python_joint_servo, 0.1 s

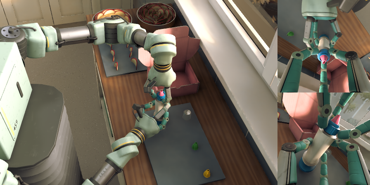R joints 28 2 -48 90 -149 24 -109, 554 189 862, 57 82 -6, 82 -57 0, 48, tips 0 -41 147, 24 14 145, -23 14 145. L joints 76 32 -61 92 -162 145 173, 543 197 926, 3 3 -100, -100 6 -3, 35, tips 0 24 146, 21 -12 146, -24 -14 147. Torso joints 313. Base. Camera 474 -612 1839, -1 67 -74, 100 2 1
right.servo_j([0.497, 0.042, -0.835, 1.563, -2.608, 0.413, -1.902])
right.gripper.move(0.048)
right.move_thumb(0.000, -0.041, 0.147)
right.move_index(0.024, 0.014, 0.145)
right.move_middle(-0.023, 0.014, 0.145)
left.servo_j([1.321, 0.557, -1.071, 1.613, -2.834, 2.527, 3.020])
left.gripper.move(0.035)
left.move_thumb(0.000, 0.024, 0.146)
left.move_index(0.021, -0.012, 0.146)
left.move_middle(-0.024, -0.014, 0.147)
torso.move(0.313)
base.move(0.000, 0.000, 0.000)

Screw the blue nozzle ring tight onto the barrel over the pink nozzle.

right.servo_j([0.497, 0.042, -0.836, 1.560, -2.607, 0.410, -1.903])
right.gripper.move(0.033)
right.move_thumb(0.000, -0.018, 0.140)
right.move_index(0.020, 0.000, 0.141)
right.move_middle(-0.023, 0.001, 0.143)
left.servo_j([1.377, 0.583, -1.169, 1.616, -2.682, 2.393, 2.733])
left.gripper.move(0.030)
left.move_thumb(0.000, 0.020, 0.146)
left.move_index(0.017, -0.010, 0.146)
left.move_middle(-0.025, -0.015, 0.146)
